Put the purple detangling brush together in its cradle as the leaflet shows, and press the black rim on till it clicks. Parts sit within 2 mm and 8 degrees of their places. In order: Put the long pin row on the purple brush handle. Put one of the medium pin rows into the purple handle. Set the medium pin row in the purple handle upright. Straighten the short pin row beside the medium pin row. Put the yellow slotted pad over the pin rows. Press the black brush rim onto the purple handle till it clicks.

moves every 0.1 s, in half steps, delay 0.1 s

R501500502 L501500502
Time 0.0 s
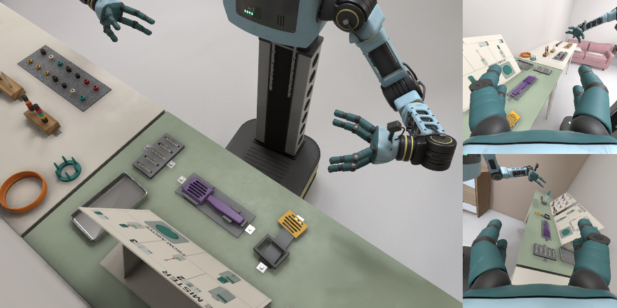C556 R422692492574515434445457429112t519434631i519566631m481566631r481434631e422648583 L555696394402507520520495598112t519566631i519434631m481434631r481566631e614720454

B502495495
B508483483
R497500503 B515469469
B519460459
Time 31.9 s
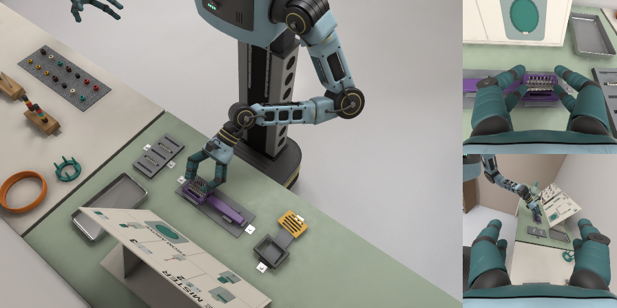C556 R394692513563515423434457438112t519434631i519566631m481566631r481434631e408648602 L469749398444556439423493563043t519529631i519471631m481471631r481530631e573726450

L493502498510500480500r500497499
L492504494517500482500m500501500
L493504492518500483500t500504500i500496500m500495500r500502499
L496502495514500487500r500504500
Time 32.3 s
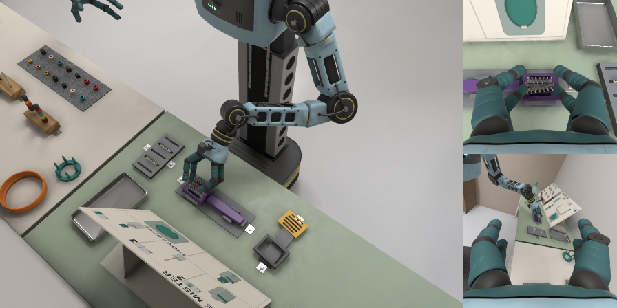C556 R394692513563515423435457438112t519434631i519566631m481566631r481434631e408648602 L468750398453567442423500563043t519529631i519471631m481472631r481529631e567726446

hold
Lr500503501
L502496499e501494491
L501486497502500499500
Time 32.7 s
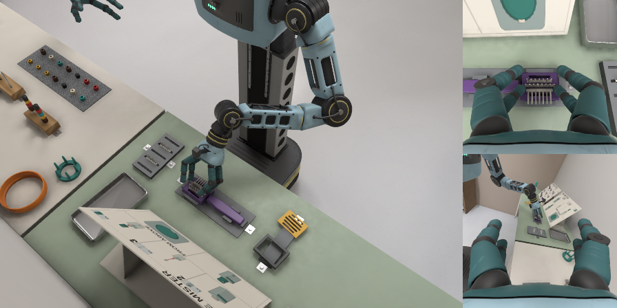C556 R394692513563515423435457438112t519434631i519566631m481566631r481434631e408648602 L467750397457573447423500563050t519533631i519467631m481468631r481532631e564726444

L498474494505500496500
L494466489512498492500
L491466486515498489500
L492476490513498489500
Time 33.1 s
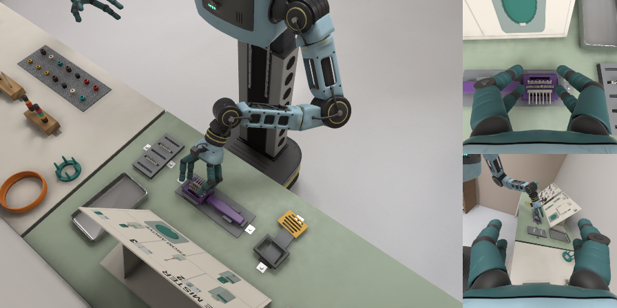C556 R394692513563515423435457438112t519434631i519566631m481566631r481434631e408648602 L467747396459575449422500563050t519533631i519467631m481467631r481533631e562725441

hold
hold
hold
hold
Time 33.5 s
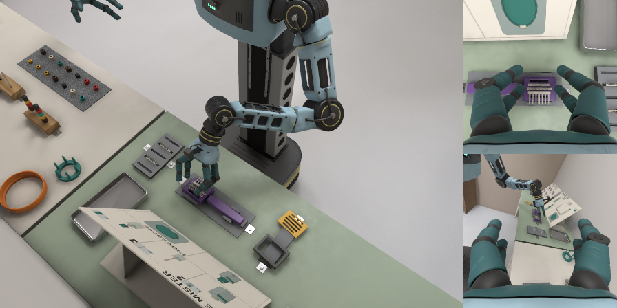C556 R394692513563515423434457438112t519434631i519566631m481566631r481434631e408648602 L465744395463580453422500562050t519533631i519467631m481467631r481533631e557724438

hold
L515504514489500510500t500502500i500498500m500498500r500502500
L528508526479500518500
L536512538470500525500
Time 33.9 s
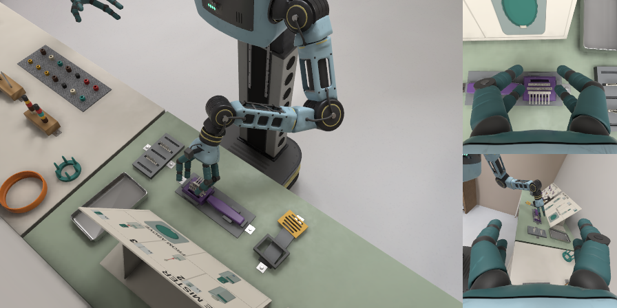C556 R394692513563515423435457438112t519434631i519566631m481566631r481434631e408648602 L466745395462579452422500562051t519534631i519467631m481467631r481533631e558724439

L534516539469500525500
L529518535467500526500
L522518528469502525500e562498553
L513512519479502518500e542496536
